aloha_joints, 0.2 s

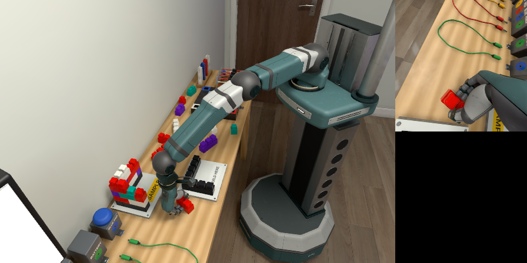R joints -15 82 39 59 -12, 667 167 34, -54 -27 -80, 72 36 -60, 32, tips 15 20 125, 21 67 126, 4 67 126. Torso joints 707. Base. Camera 765 744 845, -23 -74 -63, -94 34 -6
[-0.256, 1.436, 0.676, 1.027, -0.205, 0.34, 0.015, 0.020, 0.125, 0.021, 0.067, 0.126, 0.004, 0.067, 0.126, 0.707, 0.000, 0.000, 0.000]

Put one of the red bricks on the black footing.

[-0.256, 1.436, 0.675, 1.027, -0.205, 0.10, 0.016, 0.042, 0.119, 0.020, 0.053, 0.122, 0.004, 0.062, 0.123, 0.707, 0.000, 0.000, 0.000]
